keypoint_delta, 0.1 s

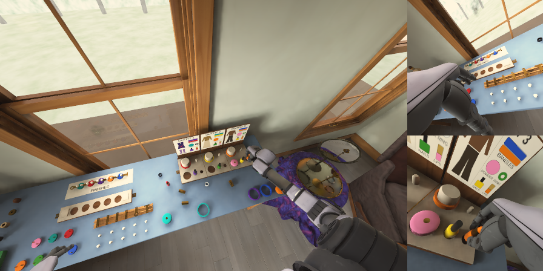R 313 850 435, 0 100 -1, -10 1 99, 13, tips 15 34 124, 22 61 125, 5 61 125, -12 42 56, -28 39 51. L -482 669 -92, 0 100 0, 59 0 -81, 96, tips 15 12 123, 26 -105 124, 5 -106 125, -16 -106 122, -40 -102 103. Base. Camera 908, 0 81 59, 100 0 0

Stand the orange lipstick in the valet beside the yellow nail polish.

R500501499500500514502499489t502513496i499494498m500495498r500500500l500500500 L500500500501500500501501500 B500500500
